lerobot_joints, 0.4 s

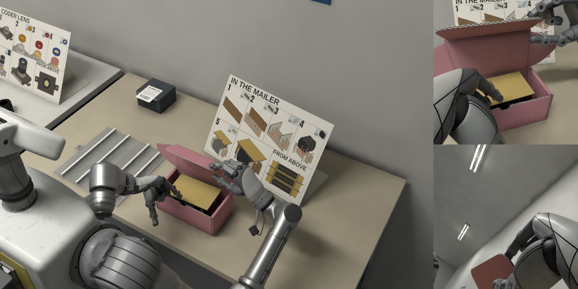R joints 18 20 8 94 134 -79 -68, 555 -135 221, 2 99 -16, 2 16 99, 15, tips 15 30 134, 16 74 135, 7 47 75, -11 45 68. L joints 16 13 -55 137 -4 -94 77, 436 -43 124, 1 -51 -86, -100 -4 1, 71, tips 9 8 134, 16 -110 135, 7 -47 80, -11 -43 71. Torso joints 798. Base. Camera -270 -674 1257, 61 39 -68, 53 -85 -1
{"right_j1.pos": 17.8, "right_j2.pos": 19.7, "right_j3.pos": 8.0, "right_j4.pos": 93.8, "right_j5.pos": 134.0, "right_j6.pos": -79.0, "right_j7.pos": -68.4, "right_grip.pos": 14, "right_thumb_x.pos": 15.1, "right_thumb_y.pos": 29.8, "right_thumb_z.pos": 134.1, "right_index_x.pos": 16.3, "right_index_y.pos": 74.3, "right_index_z.pos": 134.6, "right_middle_x.pos": 7.1, "right_middle_y.pos": 47.4, "right_middle_z.pos": 75.1, "right_ring_x.pos": -10.8, "right_ring_y.pos": 45.0, "right_ring_z.pos": 67.6, "left_j1.pos": 15.6, "left_j2.pos": 12.7, "left_j3.pos": -54.7, "left_j4.pos": 136.6, "left_j5.pos": -3.7, "left_j6.pos": -94.1, "left_j7.pos": 76.8, "left_grip.pos": 68, "left_thumb_x.pos": 9.0, "left_thumb_y.pos": 8.5, "left_thumb_z.pos": 133.5, "left_index_x.pos": 16.2, "left_index_y.pos": -110.3, "left_index_z.pos": 134.7, "left_middle_x.pos": 6.7, "left_middle_y.pos": -46.9, "left_middle_z.pos": 80.0, "left_ring_x.pos": -11.0, "left_ring_y.pos": -43.1, "left_ring_z.pos": 70.8, "t1.pos": 797.7, "forward.pos": 0.0, "left.pos": 0.0, "turn_left.pos": 0.0}

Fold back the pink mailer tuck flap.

{"right_j1.pos": 17.7, "right_j2.pos": 20.9, "right_j3.pos": 9.3, "right_j4.pos": 93.1, "right_j5.pos": 135.2, "right_j6.pos": -80.4, "right_j7.pos": -67.9, "right_grip.pos": 15, "right_thumb_x.pos": 15.6, "right_thumb_y.pos": 28.4, "right_thumb_z.pos": 134.0, "right_index_x.pos": 16.6, "right_index_y.pos": 72.8, "right_index_z.pos": 135.7, "right_middle_x.pos": 7.1, "right_middle_y.pos": 47.8, "right_middle_z.pos": 78.5, "right_ring_x.pos": -10.8, "right_ring_y.pos": 43.3, "right_ring_z.pos": 71.2, "left_j1.pos": 16.1, "left_j2.pos": 13.5, "left_j3.pos": -53.0, "left_j4.pos": 138.9, "left_j5.pos": -2.0, "left_j6.pos": -96.0, "left_j7.pos": 76.2, "left_grip.pos": 60, "left_thumb_x.pos": 10.0, "left_thumb_y.pos": 2.5, "left_thumb_z.pos": 133.5, "left_index_x.pos": 16.2, "left_index_y.pos": -101.3, "left_index_z.pos": 135.7, "left_middle_x.pos": 6.8, "left_middle_y.pos": -47.1, "left_middle_z.pos": 79.5, "left_ring_x.pos": -11.0, "left_ring_y.pos": -43.1, "left_ring_z.pos": 70.9, "t1.pos": 797.7, "forward.pos": 0.1, "left.pos": 0.0, "turn_left.pos": 0.0}
